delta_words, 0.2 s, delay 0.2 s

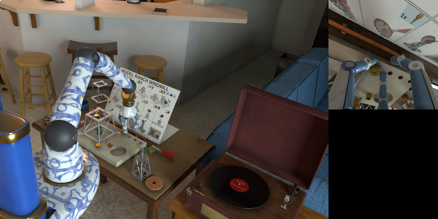R -116 951 1390, 0 100 0, 77 0 -64, 38, tips 0 -26 146, 24 14 147, -24 14 146. Base. Camera 1009, 4 51 86, 100 -8 0

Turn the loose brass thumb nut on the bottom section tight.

R left 33 away 16 tipaway 0 open 1t500499501i500500500m501502501 B500500499
